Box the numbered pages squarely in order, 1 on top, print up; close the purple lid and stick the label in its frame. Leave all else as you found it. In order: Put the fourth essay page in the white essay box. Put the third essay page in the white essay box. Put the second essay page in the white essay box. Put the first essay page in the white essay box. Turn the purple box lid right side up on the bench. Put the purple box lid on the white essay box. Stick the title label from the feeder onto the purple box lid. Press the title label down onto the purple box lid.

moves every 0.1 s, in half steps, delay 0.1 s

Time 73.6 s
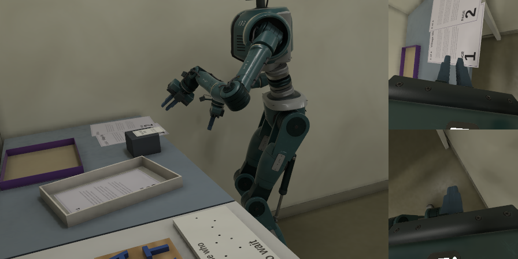C517 R504672809463593499497500600000e597609826 L458614715427562530568572514014e528589630

hold
hold
L499500511498500495537
L496500522494500488500
L494498541490500480500
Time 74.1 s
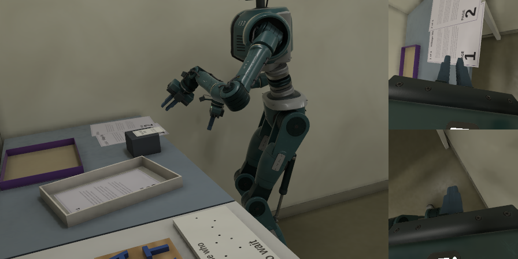C517 R504672809463593499497500600000e597609825 L458614716429564529569571513018e525589632

L493496556486500473500
L494496568484500468500
L495496571483500465500
L494496573485500466500
L493498570487500472500
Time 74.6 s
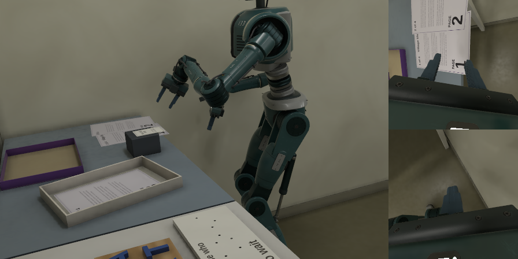C517 R504672809463593499497500600000e597609825 L457613730446582521584554506051e509588650

L490506571489500486500
L486516571494498504500
L482526569500498522500
L479534567504500533500
L480536566506500538500
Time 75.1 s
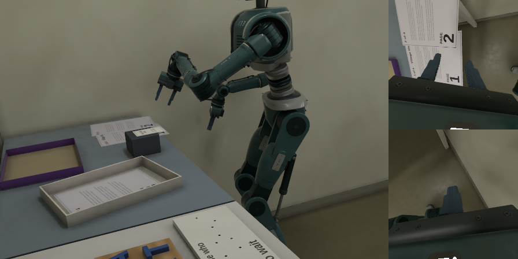C517 R504672809463593499497500600000e597609825 L453617751449585514586552503051e501587673

L479536567508500539500
L481534567508500539500
L481534567506500538500
L481536562507500537500
L482538556507500537500
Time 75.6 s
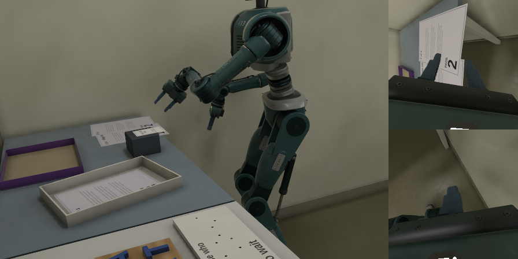C517 R504672809463593499497500600000e597609825 L448626768423561518563577507051e506594686

L481546540506500534500e520520541
L479554525505500531500e521518535
L475552506504502524500
L472546493504502515500
L467530486503500508500
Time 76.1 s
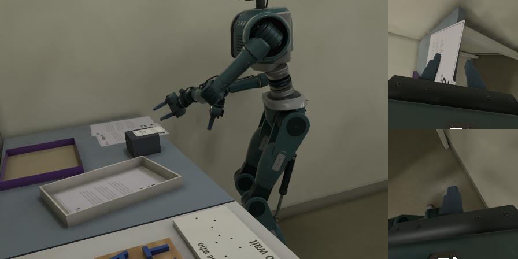C517 R504672809463593499497500600000e597609826 L442639776410538520541591511051e511599695

L465516485
L470506488
L479502492
L491502496
hold
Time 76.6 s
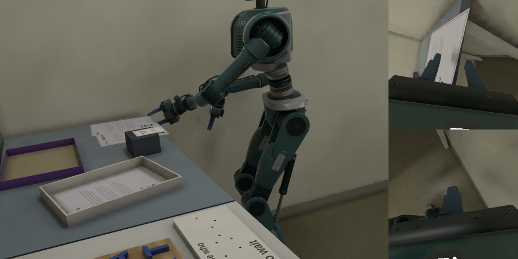C517 R504672809463593499497500600000e597609826 L435642773409536520538592512051e510598695

hold
hold
L500500500500500500460
L500500500500500500460
L500500500500500500460
L500500500500500500461
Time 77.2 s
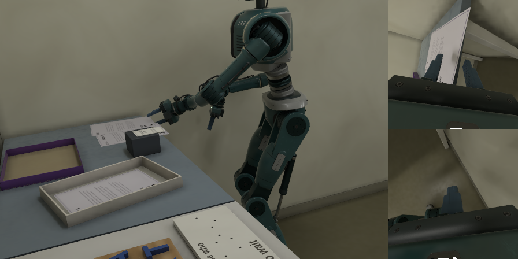C517 R504672809463593499497500600000e597609826 L434642773409536520539592512035e510598695

hold
hold
hold
hold
hold
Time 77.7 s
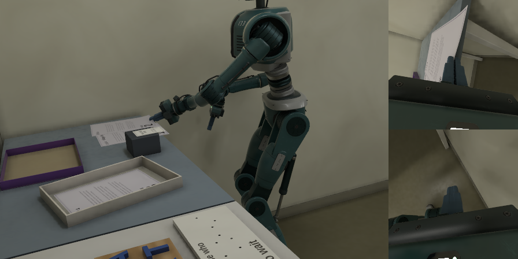C517 R504672809463593499497500600000e597609826 L434642773409536520539592512002e510598695

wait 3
L498490499
L496476500499500497500
L492458498500500496500
L488442497502500496500
L485430495503500495500e473470478
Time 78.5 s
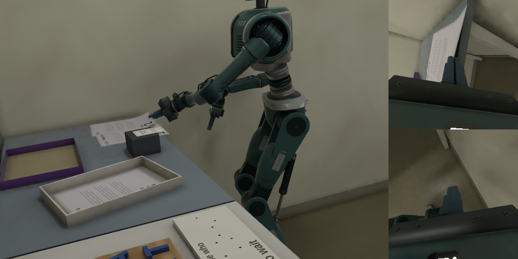C517 R504672809463593499497500600000e597609826 L434637773410537520540591511002e508596694

L478424494501500494500e469462481
L469416492501500494500
L458412486503500495500
L448406484503500493500
L443406486
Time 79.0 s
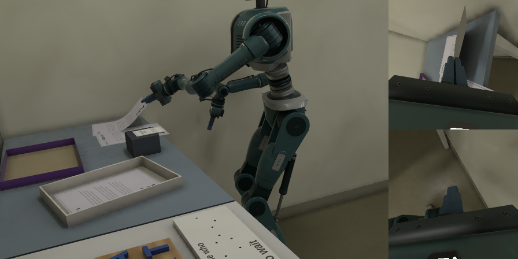C517 R504672809463593499497500600000e597609826 L427617770412542521545588513002e501587689

L439408484501500494500
L435410482e471436500
L432410481502500496500
L430412480502500496500
L432414481
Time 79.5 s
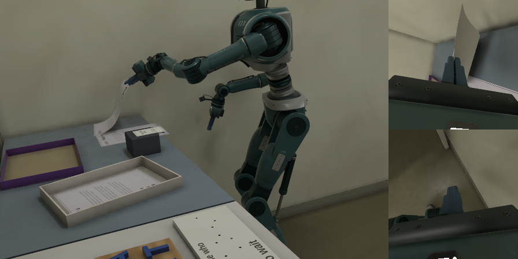C517 R504672809463593499497500600000e597609825 L410592766414546521549586514002e493571688

L433412481501500498500
L438408481
L446406483501500503500
L460404487500500504500
L471408491500500504500
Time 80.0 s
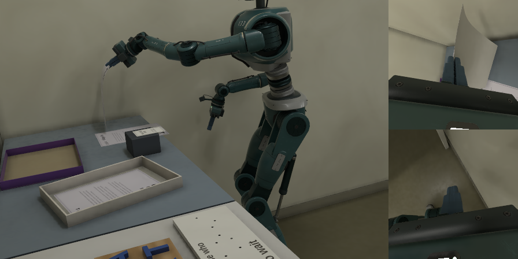C517 R504672809463593499497500600000e597609826 L393569761414547522550585514002e490555695

L482424496498500504500
L490450497498500504500
L496476498
hold
L500500500
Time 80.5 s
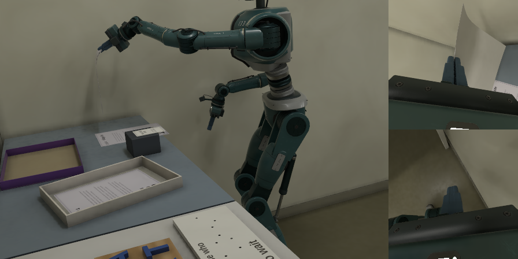C517 R504672809463593499497500600000e597609826 L388552760413544522548587513002e491545699

hold
hold
B501501501
B502505503
B504509507
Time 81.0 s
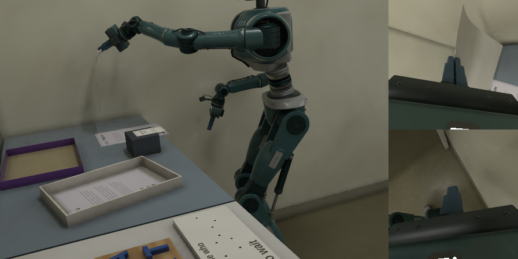C517 R504672808463593499497500600000e596609825 L388552759413544521547587513002e491545699

B507514511
B509519515
B511523518
B512527521
B514530524
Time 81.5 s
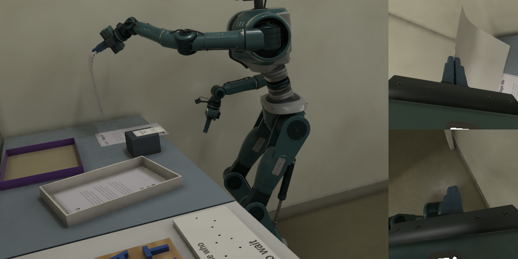C517 R497672797463593497493500600000e590609818 L384552743412544517547587515002e489545687

B515533526
B516535528
B517537529
B517538530
B517539530
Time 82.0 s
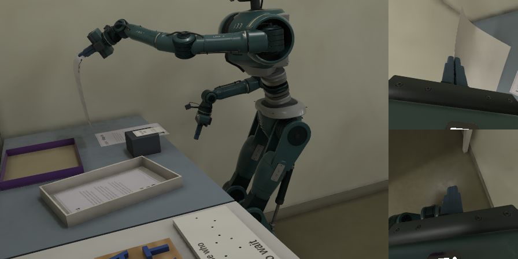C517 R484672768463593494482500598000e572609797 L377552702411544508545587520002e488545655

B518539531
B518538530
B517536529
B515534527
B514532525
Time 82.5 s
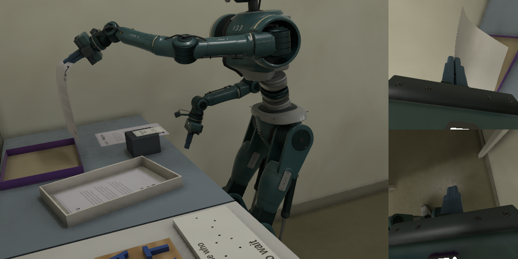C517 R475672739464593490472500596000e561609779 L375552663410544499543587525002e489545631

B513529522
B512524519
B510520517
B507516514
B505512510
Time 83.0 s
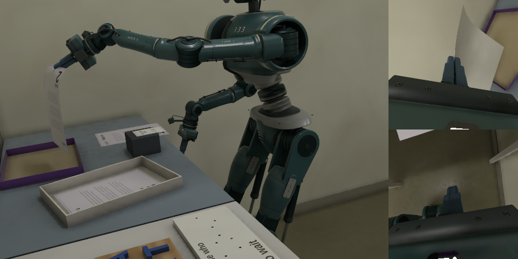C517 R469672715465593487464500593000e551609761 L376552631411544491540587528002e493545607

B503507505
hold
hold
hold
hold
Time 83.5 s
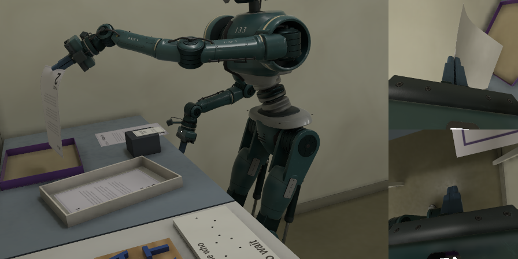C517 R468672711465593486463500593000e550609759 L377552626411544490540587529002e494545604

hold
hold
hold
hold
hold
